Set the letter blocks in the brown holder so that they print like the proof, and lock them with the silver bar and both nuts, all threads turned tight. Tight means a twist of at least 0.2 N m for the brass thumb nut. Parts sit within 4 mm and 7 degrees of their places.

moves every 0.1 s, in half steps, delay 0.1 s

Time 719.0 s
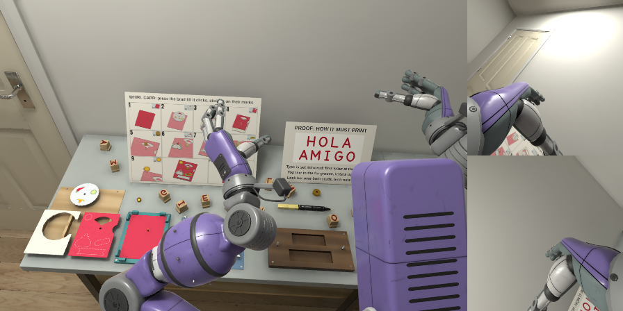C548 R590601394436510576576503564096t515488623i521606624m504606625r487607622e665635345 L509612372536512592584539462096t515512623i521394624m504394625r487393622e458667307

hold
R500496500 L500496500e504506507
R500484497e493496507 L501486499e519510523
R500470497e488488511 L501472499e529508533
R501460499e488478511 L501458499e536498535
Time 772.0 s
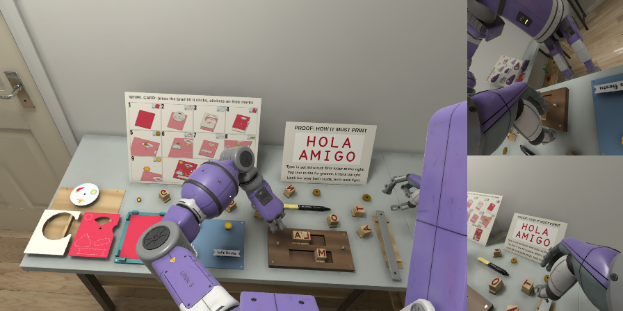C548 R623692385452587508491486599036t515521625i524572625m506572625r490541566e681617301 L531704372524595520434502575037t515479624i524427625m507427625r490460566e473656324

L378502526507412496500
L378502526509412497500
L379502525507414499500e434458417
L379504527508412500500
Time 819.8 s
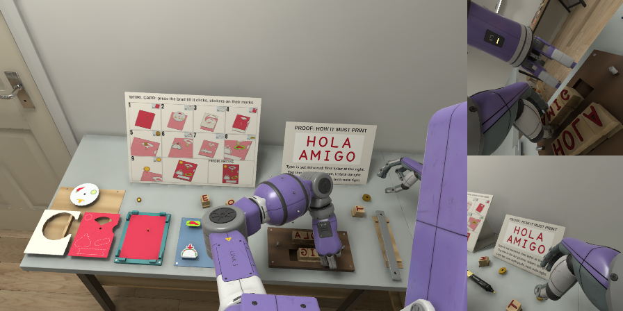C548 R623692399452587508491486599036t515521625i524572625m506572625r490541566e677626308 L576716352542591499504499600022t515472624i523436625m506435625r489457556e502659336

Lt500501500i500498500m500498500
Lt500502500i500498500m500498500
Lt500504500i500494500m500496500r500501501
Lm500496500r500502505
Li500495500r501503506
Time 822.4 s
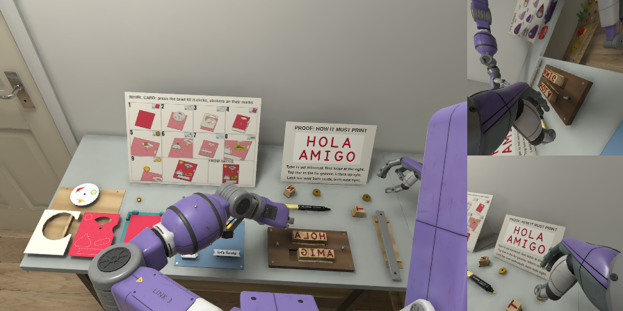C548 R623692399452587508491486599036t515521625i524572625m506572625r490541566e677626308 L534705374507587549401498516037t515479624i523427625m506427625r490460566e454650307

L420504547507410499500
L427502545507420502500
L438504540506432503500
L456512529503450503500
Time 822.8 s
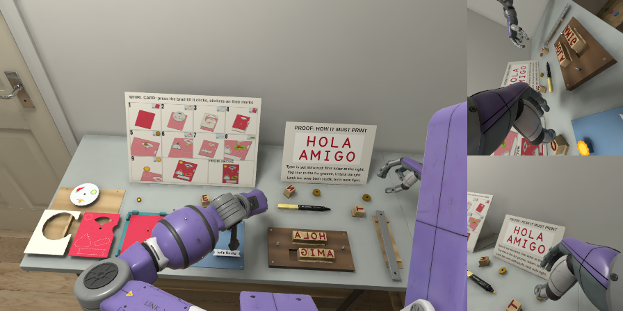C548 R623692399452587508491486599036t515521625i524572625m506572625r490541566e677626308 L518705382480585549407500462037t515479624i523427625m506427625r490460566e452652301

L473522518501468501500
L487520510501484501500
hold
hold
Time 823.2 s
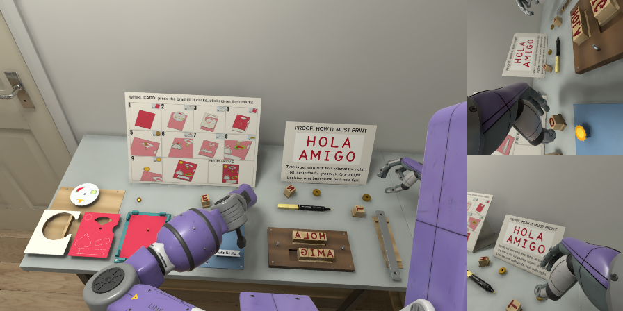C548 R623692399452587508491486599036t515521625i524572625m506572625r490541566e677626308 L509708387465584542424500435037t515479624i523427625m506427625r490460566e454657301

hold
hold
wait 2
L503514511
L505528523
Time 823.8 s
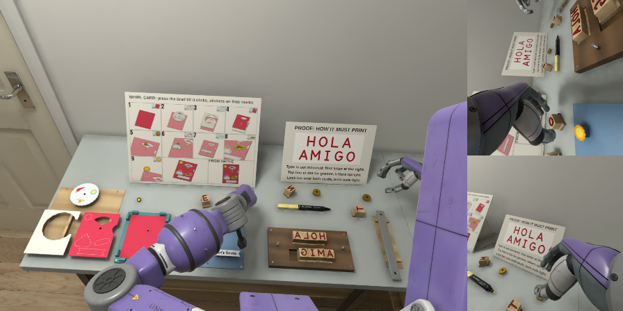C548 R623692399452587508491486599036t515521625i524572625m506572625r490541566e677626308 L509709387464584542424500435037t515479624i523427625m506427625r490460566e454657301

L502534526499498499500
L497530523t500497500i500502500m500502500
L494526517500500500500t500495500i500505500m500507500
L493524513m500509500
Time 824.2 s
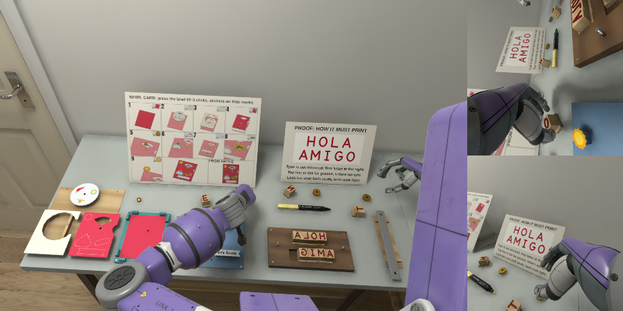C548 R623692399452587508491486599036t515521625i524572625m506572625r490541566e677626308 L509715392464584541425500434034t515477624i523428625m506428625r490460566e457661303

L493514507t500496500i500505500m500504500
Lt500496500i500505500m500503500
hold
Lt500492498i500503499m500504499r500500499
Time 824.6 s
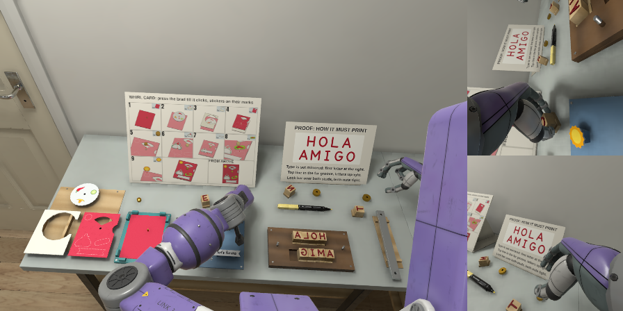C548 R623692399452587508491486599036t515521625i524572625m506572625r490541566e677626308 L508718393464584541425500434025t515474624i524434625m506434625r490460566e458662304

Lt502482494i499508497m500508496r500500497
Lt502477492i498510497m500511496
L500496500t502480493m500510496r500500497
L501474499500502500500t502480494i499511497m499511496r500500497e491482505
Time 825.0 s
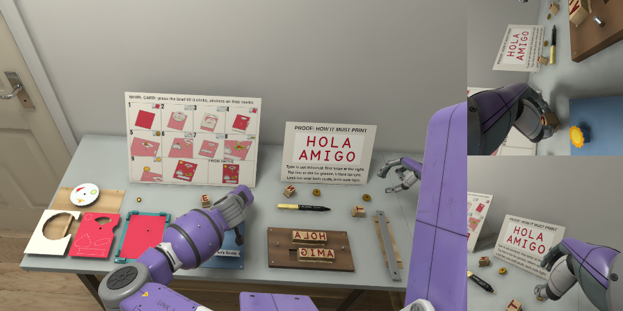C548 R623692399452587508491486599036t515521625i524572625m506572625r490541566e677626308 L508718393464584541425500434021t516471624i523435625m507436625r490460563e458662304

L504452496500506500500e486470505
L512448486500520500500t501481494r500500497
L522462476500538500500t501482494i499509497m500509496
L532478464500558500500t501483495i499508498m500508497r500499497
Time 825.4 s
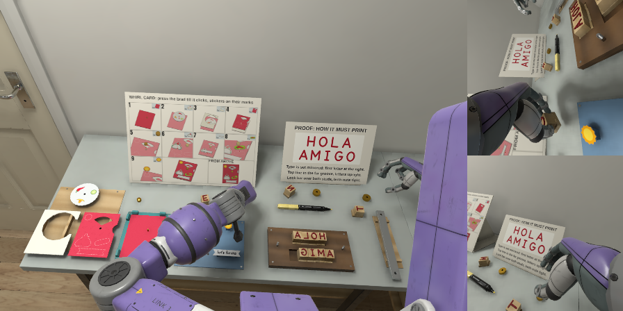C548 R624692399452587508491486599036t515521625i524572625m506572625r490541566e677626308 L510709391468584544419500442021t515471624i524435625m506436625r490460560e456657304

L539490454499570501500t501484496
L541496453499574499500t501485496i499507498r500499498
L539498457499572499500r500499499
L538498458500574500500t501486496m500507498r500499499
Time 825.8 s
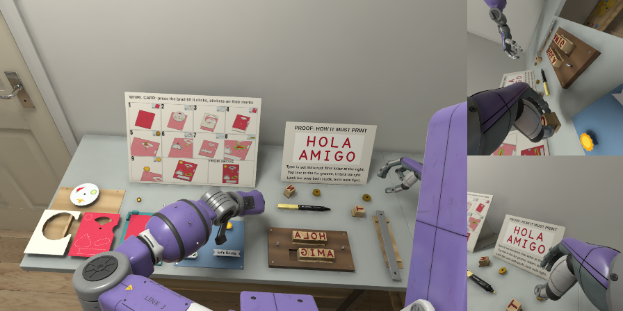C548 R623692399452587508491486599036t515521625i524572625m506572625r490541566e677626308 L518707384489584553402499481021t515472624i524435625m506436625r490459557e451648303

L543498456500578500500i499506498r500499499
L549496453499584499500t501487496r500499499e519512526
L549496453499586499500e529516536
L550496454499588499500e539518546
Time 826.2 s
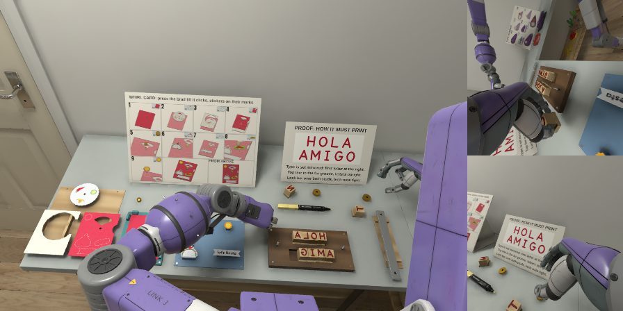C548 R623692399452587508491486599036t515521625i524572625m506572625r490541566e677626308 L529706373522584550409499542022t515472624i524435625m507436625r490457556e452647306

L550498454499586499500t502485496e548520553
L550498454497586500500t502484496i499507498m499508497e557518559
L552496456499586501500e564514563
L549498458499580501500e568512562
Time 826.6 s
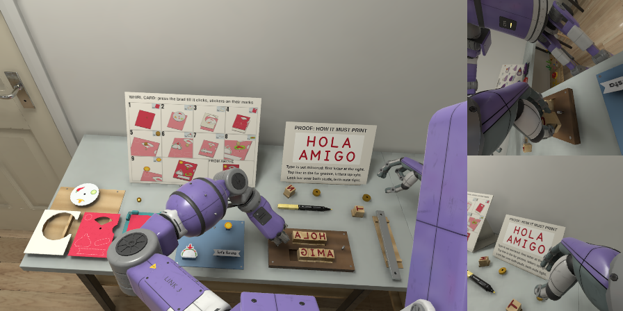C548 R623692399452587508491486599036t515521625i524572625m506572625r490541566e677626308 L540705363547584527450500587021t516472624i524435625m506436625r490457556e461651316

L545498463500574500500e567508555
L537504470500560500500t501485496
L527514479499542501500
L517526486499526501500
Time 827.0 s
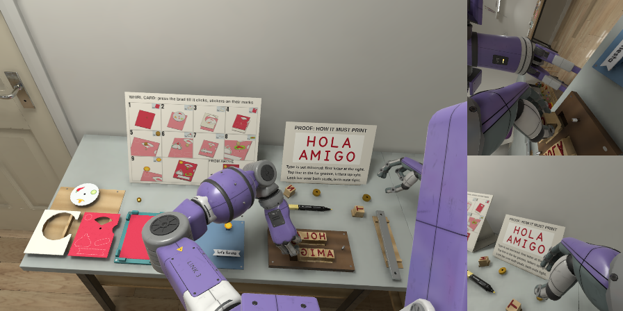C548 R624692399452587508491486599036t515521625i524572625m506572625r490541566e677626308 L549706355555584502496500600021t516472624i524435625m506436625r490457556e474653327

L507534493t501486496m500507497
L500532497501504501500i499506498
hold
L500504500500500500500
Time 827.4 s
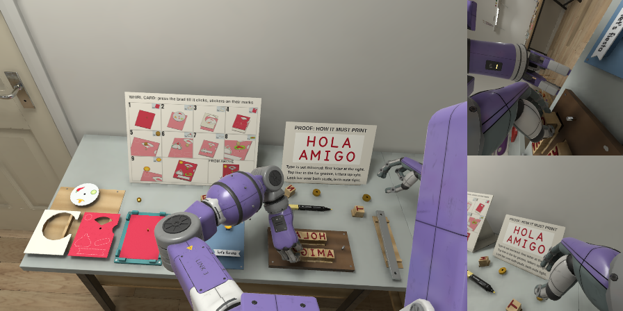C548 R623692399452587508491486599036t515521625i524572625m506572625r490541566e677626308 L551712353554584497506500600021t516472624i524435625m506436625r490457556e480656329

hold
L500500500t501485496i499507499m500508497
hold
hold
hold
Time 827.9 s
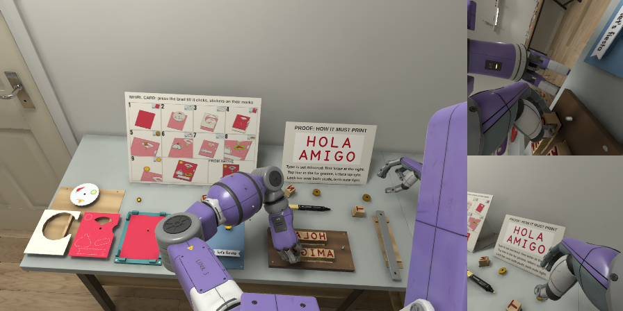C548 R623692399452587508491486599036t515521625i524572625m506572625r490541566e677626308 L551712353554584497505500600021t516472624i523435625m507436625r490457556e480656329

hold
Lt501487496i499506498m499507497
Lm499506497
Lt500488497i499505498
Lt501487497
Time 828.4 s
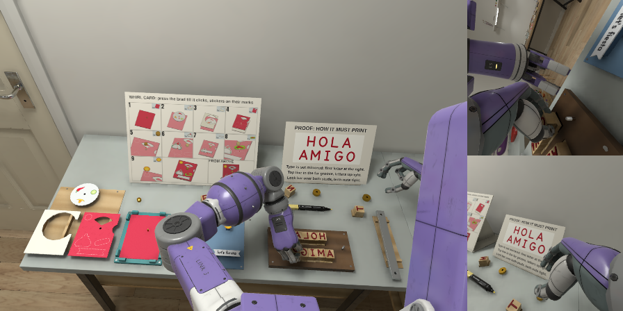C548 R623692399452587508491486599036t515521625i524572625m506572625r490541566e677626308 L551712353554584497505500600022t516472624i523435625m506436625r490457556e480656329

L501502499500504500500t501484495i499507498m500508497
L504504499500508500500t501482495i500508498
L504506499501510501500m500509497
L503508500i499508498
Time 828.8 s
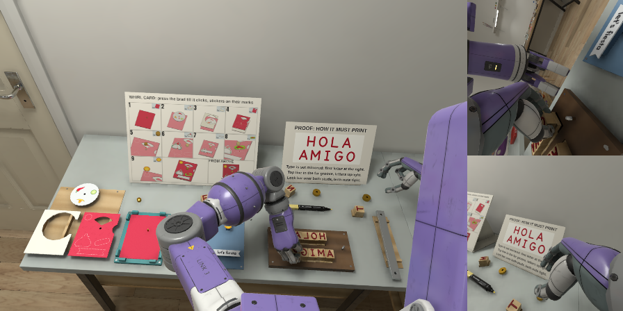C548 R623692399452587508491486599036t515521625i524572625m506572625r490541566e677626308 L551712353554584496507500600021t516472624i523435625m506436625r490457556e481656329

L503508500t501483495
L500510500
L500510500t501485496i499507498m499508497
L500510500
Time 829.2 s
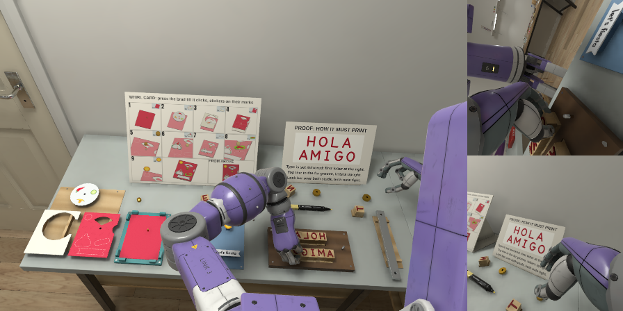C548 R623692399452587508491486599036t515521625i524572625m506572625r490541566e677626308 L551714353554584495511500599021t516472624i523435625m507436625r490457556e482657330

L500510500
L500510500t501486496
L500508500
L500500500t501485496
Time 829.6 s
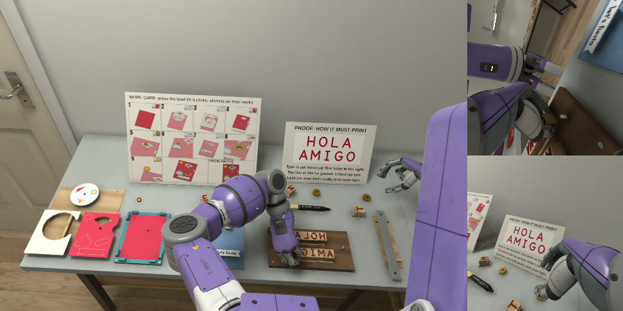C548 R623692399452587508491486599036t515521625i524572625m506572625r490541566e677626308 L551716353554584494511500599021t516472624i523435625m506436625r490457556e483658330

Li500506499m500507497
hold
hold
hold
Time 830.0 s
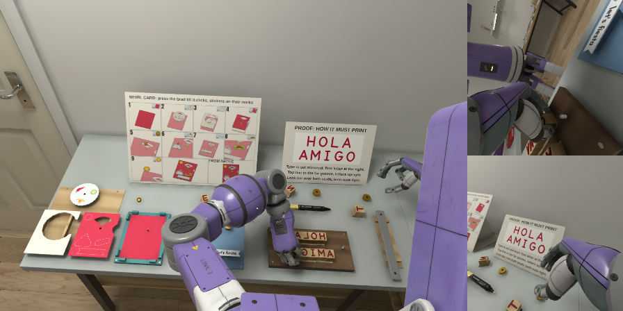C548 R623692399452587508491486599036t515521625i524572625m506572625r490541566e677626308 L551716353554584494511500599021t516472624i524435625m506436625r490457556e483658330

hold
Rt500499500i500502501
Rt500493501i499510502m499491494
Rt500481501i496521501m499476477
Rt500472499i494526498m500475462
Rt500475497i496520497m499483462
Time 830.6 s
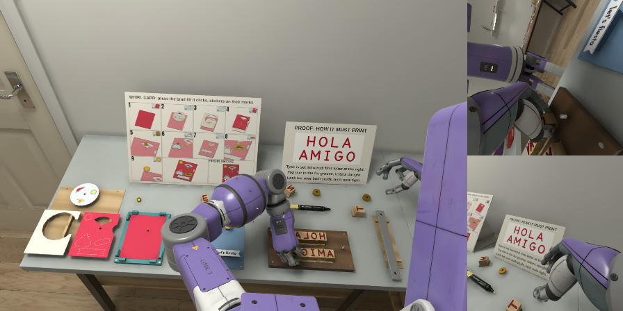C548 R623692399452587508491486599044t515513626i522584627m507560616r490541566e677626308 L551716353554584495511500599021t516472624i524435625m506436625r490457556e483658330

Ri498513497
Ri497505499
Ri497502499m501500495
Rt500499500m501501496
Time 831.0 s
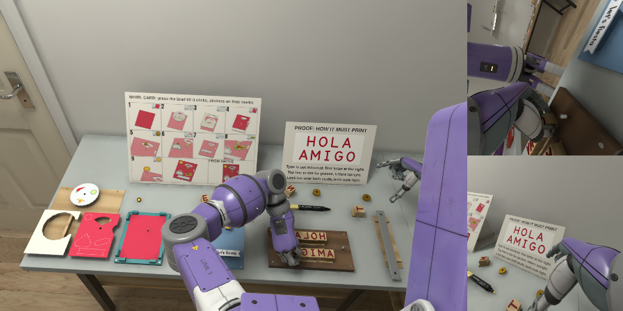C548 R623692399452587508491486599070t515489623i518605624m506543579r490541566e677626308 L551716353554584495510500599021t516472624i524435625m506436625r490457556e483658330

hold
Lt500486496
hold
hold
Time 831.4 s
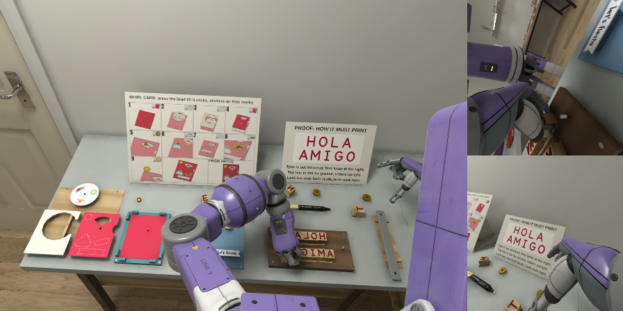C548 R623692399452587508491486599072t515488623i516605623m507544575r490541566e677626308 L551716353554584495510500599021t515472624i524435625m506436625r490457556e483658330

hold
Lt501487496i499505498
hold
Lt501486496
Lt501483495i500507498m500508497
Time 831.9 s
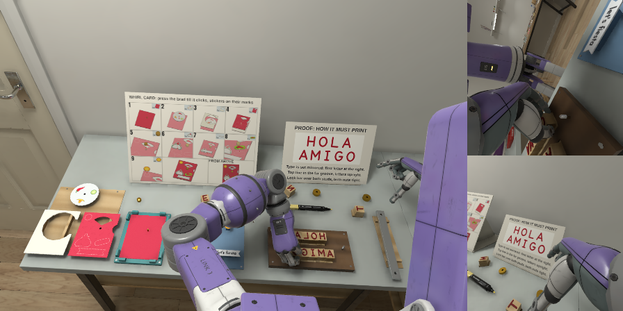C548 R623692399452587508491486599072t515488623i516605623m507544575r490541566e677626308 L551716353554584495510500599022t515472624i523435625m506436625r490457556e483658330

Lt501481494i499508498m500509496
hold
Li499508498
hold
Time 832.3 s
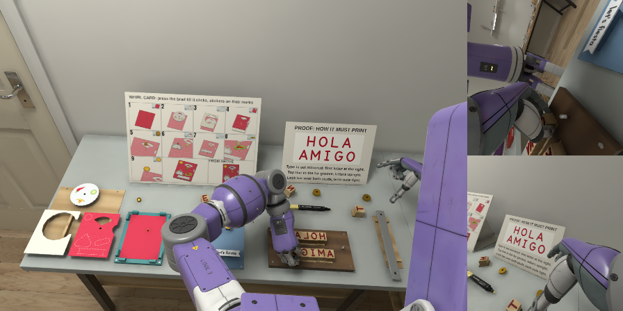C548 R623692399452587508491486599072t515488623i516605623m507544575r490541566e677626308 L551716353554584495510500599021t515472624i523435625m507436625r490457556e483658330

hold
hold
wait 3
R500480494500494497500t500508502i499491502 Lt501486496i499506498m499507497
R500466486499484493500t500513502i499485502 Lt500495499i500502499m500502499
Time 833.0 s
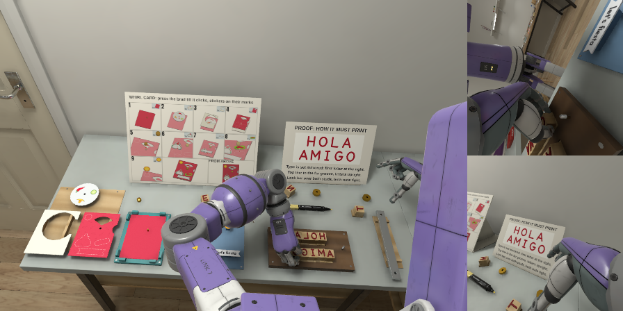C548 R623692399452587508491486599072t515488623i516605623m507544575r490541566e677626308 L551716353554584495510500599021t515472624i524435625m507436625r490457556e483658330

R501482472499466487500t500515500i500483496 L500500500t500501500i500499500m500499500
R498516458499450482500t500511496i500488491 Lt500501500i500499500m500499500
R498538443502436476500t500509491i501489484 L501498501t500502500i500498500m500498500
R496544435505426473500t501511483i501490487e496520504 L501494501t500502500i500497500m500498500
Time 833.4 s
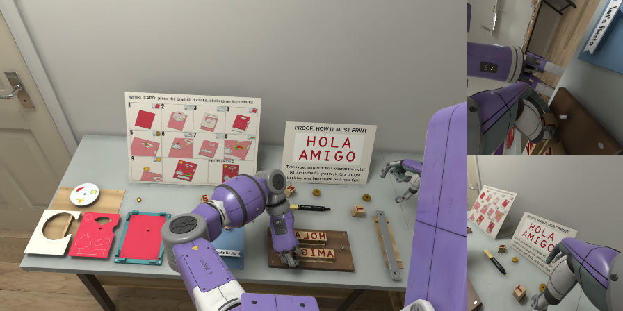C548 R624691392461592496463489592044t515505622i515584618m507544575r490541566e678628306 L551716353554584495510500599025t515474624i524434625m507435625r490457556e483658330

R496548429509422472500t500510486i501490492 L500474500t500503500i500496500m500497500
R496546429513422471500t500511491i500497498 L499452499m500496500r500501503
R497546428516422473500t500504497i501497500 L494442503500490503500t500503500i500497500m500495500r500502506
R499546429517424478500t501504499i500498500 L493446507498476507500r500503507
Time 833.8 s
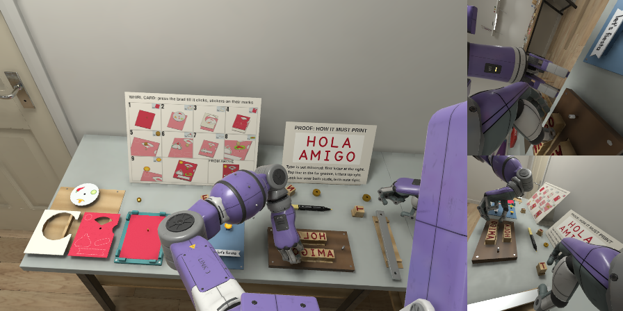C548 R624699379483598488423494564027t516517607i516574608m507544575r490541566e678632306 L551711353554584495510499599031t515476624i524430625m507431625r490457556e481656330

R500540439519434485500t500500499i500498499m500500499e506508489 L486462514497458514500r500501506
R498532452517448489500t500505499i501494498m500500497r500500498 L481480521494442520500r500500504
R501532466511464492500t500501500i500499500m499500500r500499500 L477486528490428524500e458478479
R500532480506478494500t500502500i500497500m500500499 L474488531487422524500r500500502e459476481
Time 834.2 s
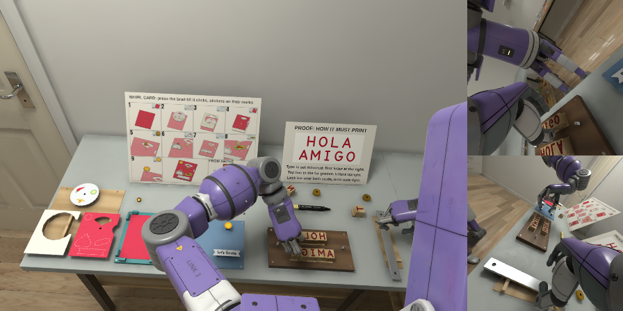C548 R624708366500600498402501517020t516522606i517569606m507544573r490541565e679635304 L548702357542590509476501597035t515478624i524428625m507428625r490460565e475652328

R500522492t500499501i499503501m500500501 L473488532483418522500e464478480
R500510497m500500501r500500501 L471490533478416521500e468482481
L472488535477418517500e472482482
Ri500501500 L472490535474418514500e475486483
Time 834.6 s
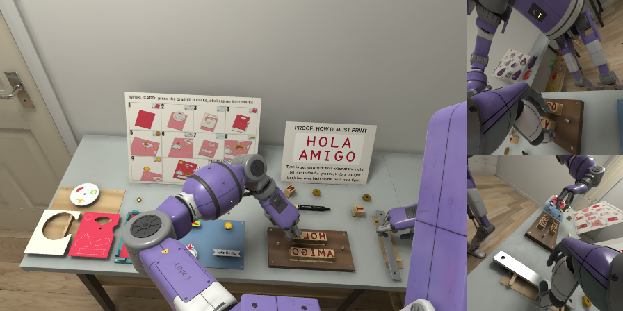C548 R625712364502600500401502511021t516522606i517571607m506544574r490540566e679636304 L542700363522596516431504572035t515478624i524428625m507428625r490460566e467647324

L471486536472418508500e478486483
L470488538470418504500e478486483
L468490539470418501500e476486481
L467490538472418497500e474488478
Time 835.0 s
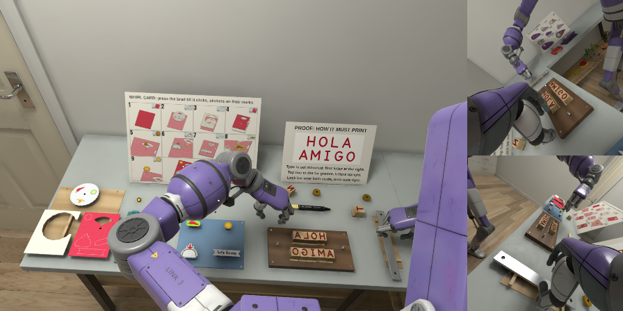C548 R625712364502600500401502511021t516522607i517572607m506544574r490540566e678636304 L534698371508600502401508512035t515478624i524428625m507428625r490460566e462644320

L465488539472416491500e472488474
L464490538472416488500e472490471
L463490536475418483500e471488467
L461492535478418480500
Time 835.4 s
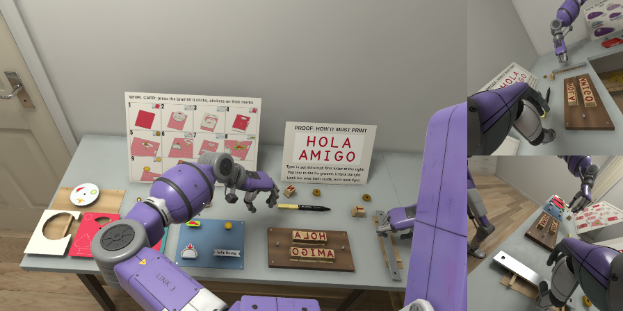C548 R625712364502600500401502511021t516522607i517572607m506544574r490540566e679636304 L528695378515598490409510459036t515478624i524428625m507428625r490460566e457641315

L463490533482418476500
L465492530485422476500
L470492526489434477500
L474492522493444479500
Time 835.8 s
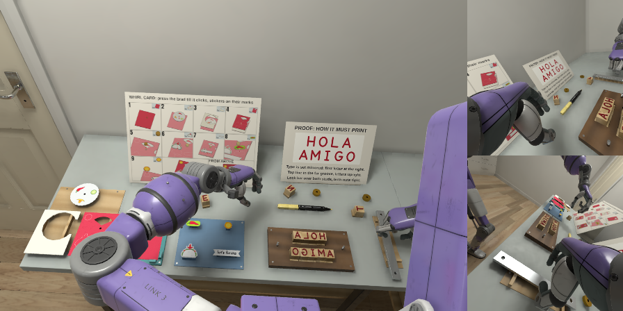C548 R625712364502600500401502511021t516522607i517572607m506544574r490540566e679636304 L521693386539592493454513412036t515478624i524428625m507428625r490460566e451639308

L483496514496458484500
L489498508499470490500
L494498506500484494500
hold
